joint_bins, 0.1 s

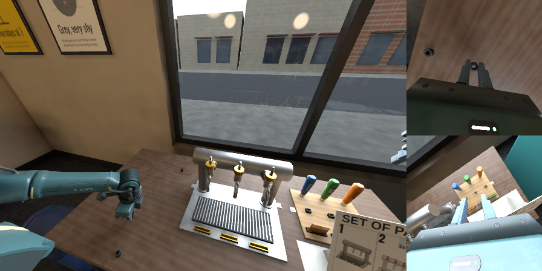R joints 124 72 -107 107 -101 84 54, 498 -404 380, 49 -18 -85, -34 -94 1, 31. L joints 70 73 -103 114 -117 77 154, 340 393 51, -5 24 -97, 97 26 1, 18. Torso joints 415. Base. Head 15 30. Camera 116 24 607, 83 23 -51, 26 -96 0

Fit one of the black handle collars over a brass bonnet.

128 128 128 128 128 128 128 72 133 122 132 134 130 138 125 20 128 128 128 128 128 128
